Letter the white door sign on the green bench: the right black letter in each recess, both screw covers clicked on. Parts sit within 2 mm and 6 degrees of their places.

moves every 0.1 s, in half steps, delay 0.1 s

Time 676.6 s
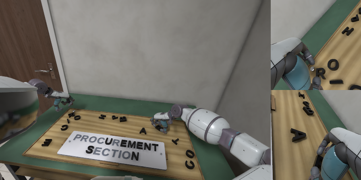C527 R549663419500600500433500574023t525528634i525587636m509554580e613588300 L376641442500600500445500416023t524472634i525412635m509446593e299583325

R418470468501526498500e503482497
R395476459500532500500
R386486454499536502500
R384492454499536502500
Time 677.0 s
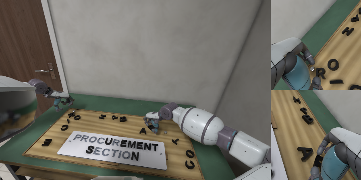C527 R528657410501600500451501587024t525528634i525587636m509556579e613586300 L376641441500600500445500416023t524472634i525412635m509446593e299583325

R384494456500536500500
R384498456500538500500e471524558
R386502456500538500500e460528572
R386504456500536500500e449536583
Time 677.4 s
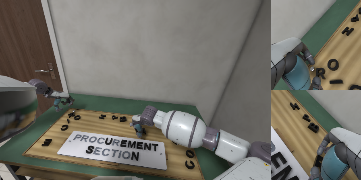C527 R504656401500600500477500597024t525528634i525587636m509556579e607591311 L376641442500600500445500416023t524472634i525412635m509446593e299583325

R384508454500536500500e435546594
R390510457500536500500e424550597
R397512460498534499500e416550594
R417514470498526499500e423542578
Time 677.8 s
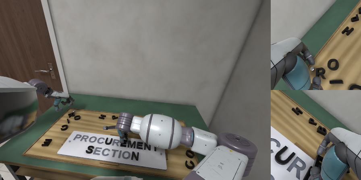C527 R484658393500600500499500600024t525528634i525587636m509556579e596599326 L376641442500600500445500416023t524472634i525412635m509446593e299583325

R442518477498518499500e441534553
R468522487498510499500e464524529
R489522495e482514511
R498518499
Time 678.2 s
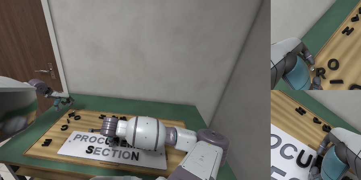C527 R473662389500600500511500599024t525527634i525587636m509556579e584607338 L376641442500600500445500416023t524472634i525412635m509446593e299583325

hold
R500502500500500500500
hold
hold
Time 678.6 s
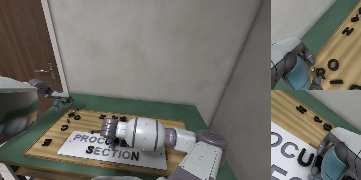C527 R473663389500600500511500599024t525527634i525587636m509556579e584607337 L376641442500600500445500416023t524472634i525412635m509446593e299583325

R502500501
R504502499
R502506499
R500508500
R500512500500502500500
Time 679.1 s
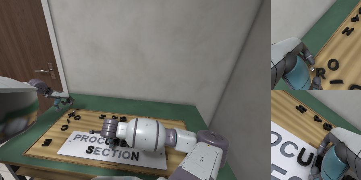C527 R473664388500600499511501599024t525527634i525587636m509556579e584608337 L376641442500600500445500416023t524472634i525412635m509446593e299583325

R500514500
R500510500
hold
hold
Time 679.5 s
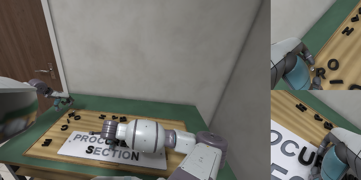C527 R473666389500600500512500599024t525527634i525587635m509556579e584609337 L376641441500600500445500416023t524472634i525412635m509446593e299583325

Rt500503499i500497499 Lt500496499i500503500
R500502500t499500500i500499500 Lt500493499i501507500
R500500500t500499500i500501500 Lt500490499i501510500
R500498500 Lt500500499i500501500
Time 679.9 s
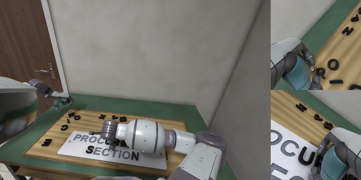C527 R473666389500600500512500599024t524527634i525588635m509556579e584609337 L376641442500600500445500416013t524466633i526419635m509446593e299583325

R500486500t500498500i500502500 Lt500499499i500501499m500500497
R501474502t500498500i500503500m500500501 Lt500503500i500502500m500500501
R513468512500498500500m500499507 Lt500498501i500504500m500500501
R528470525m500498509 Lt500497501
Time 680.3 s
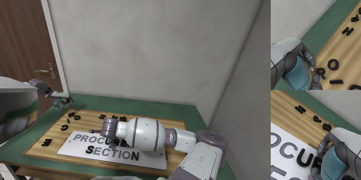C527 R474661390500600500512500599028t524525634i525590635m509555581e584607337 L376641442500600500445500416012t524466633i526421635m509446593e299583325

R555474547500496500500m500499509e537462473
R576480568500496500500t500501500m500500507e547458462 L502506499500502500500t500496500
R589482580500494500500e549462454 L506540485500518500500t500501500i500501500
R593478581500494500500m500501503e544466457 L510578472500532500500t500499499i500503499m500500498
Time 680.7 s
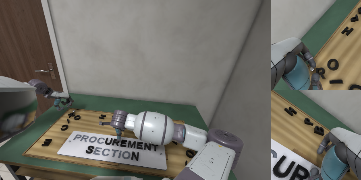C527 R488657402500600499508501600027t524525634i525591635m509554591e593599330 L376644441500600500441500419008t524462633i526422635m509446593e299584324

R593474581502494501500e538468461 L510596465500538500500t500499500i500501500m500500501
R592468583502494501500m500500501e533470466 L508586471500534500500t500499500m500500501
R592466583502494501500e525472472 L505558483500520500500t500497499i500502499m500500498
R595468582502496501500e519476478 L504532493t500499500i500499500m500499500
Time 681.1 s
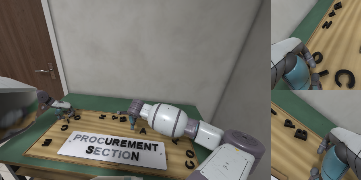C527 R508650420501600499504501600027t524526634i525591635m509554593e600592323 L378661435500600500424500434006t524461633i526424635m509446592e299591323

R593470581502496501500e513478485 L502512499i500499501m500500501
R592470579502494501500
R584468577502494501500
R576476568 L498502499
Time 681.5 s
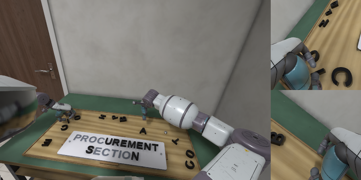C527 R527644436500600499500501600027t524526634i525591635m509554593e602589321 L378663435500600500424500435006t524461633i526423636m509446593e299592323

R554482549502498501500
R535488531
R517494513501498498500
hold
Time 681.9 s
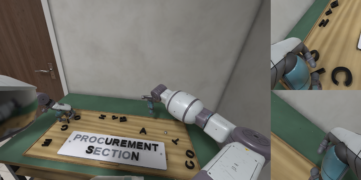C527 R536641444500600500498500600027t524526634i525591635m509554593e601588322 L378663435500600500424500435006t524461633i526423636m509446593e299592323

hold
hold
L504504499500502500500
L506508500
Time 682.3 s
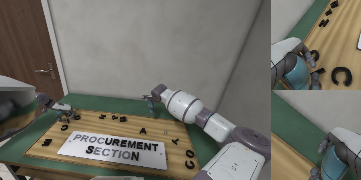C527 R536641444500600500498500600027t524526634i525591635m509554593e601588322 L378663434500600500424500435006t524461633i526423636m509446593e299592323

L506512500
L502512501
L500510500
L500508500
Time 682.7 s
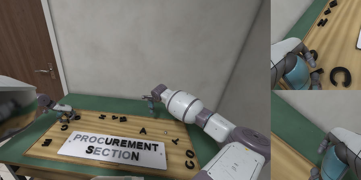C527 R536641444500600500498500600027t524526634i525591635m509554593e601588322 L379665435500600500424500435006t524461633i526423636m509446593e300593324

hold
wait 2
Lt500499500i500502500
Lt500495500i500505500
Li500505500
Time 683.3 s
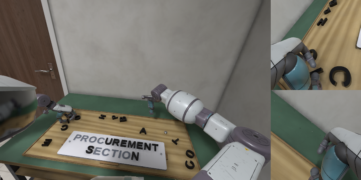C527 R536641444500600500498500600027t524526634i525591635m509554593e601588322 L379666435500600500424500435006t524461633i526423636m509446593e300593324

Li501505500
Lt500497500i501505500
Li501505500
Lt500497500i500505500
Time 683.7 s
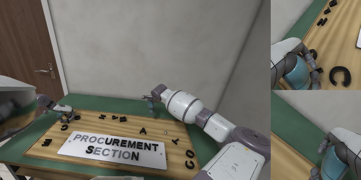C527 R536641444500600500498500600027t524526634i525591635m509554593e601588322 L379666435500600500424500435000t524455633i527430636m509446593e300593324

Lt500500499i500501499m500500499
Lt501498498i501503497m500500497
L500502500t501495497i501505496m500501496
Lm500500496
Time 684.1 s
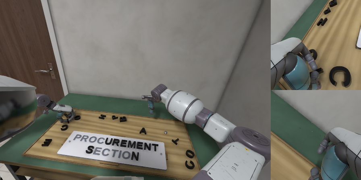C527 R536641444500600500498500600027t524526634i525591635m509554593e601588322 L379666435500600500424500435000t524456633i527431636m509446592e300593324

Lt501494497m500500496
Lm500500496
Lm500500496
Lm500500496
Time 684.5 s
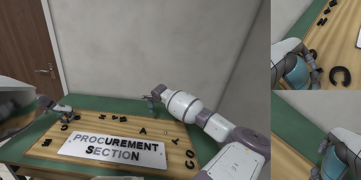C527 R536641444500600500498500600027t524526634i525591635m509554593e601588322 L379666435500600500424500435000t524456633i527431635m509446586e300593324

L500498500
L500486500m500500496
L502474499
L515468490500504500500
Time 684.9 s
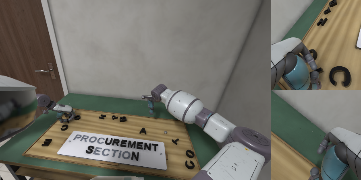C527 R536641444500600500498500600027t524526634i525591635m509554593e601588322 L379664435500600500424500435000t524456633i527431635m509446581e300593324

R500500500 L533468478500508500500m500499498
L563476462500512500500
L590484447500516500500e505494510
L606490437498520499500e511496518
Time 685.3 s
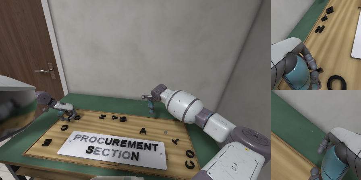C527 R536641444500600500498500600027t524526634i525591635m509554593e601588322 L389659428500600500420500440000t524456633i527431635m509445579e300591325

L609490434498520499500e515500521
L609494434499522498500e520504525
L609494434499522498500e523506528
L609494434500520500500e530506534
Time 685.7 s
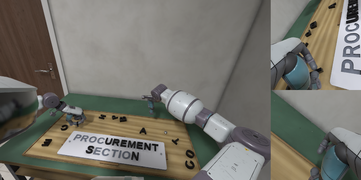C527 R536641444500600500498500600027t524526634i525591635m509554593e601588322 L409657416500600500413500451000t524456633i527431635m509445579e303591328

L609498432498520499500e534508539
Re502494499 L609498434498522499500e538508540
L609500434498522499500e543510544
L609500434501520498500e549510546
